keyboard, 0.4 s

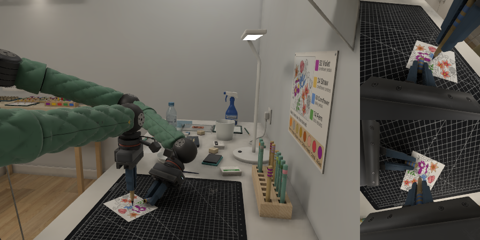R -146 384 792, 0 100 0, -17 0 -99, 12. L -92 438 800, -53 55 -64, -77 0 63, 14. Base. Camera 457, 0 22 97, 100 0 0

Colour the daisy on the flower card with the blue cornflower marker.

R> a4 x12 L> x13
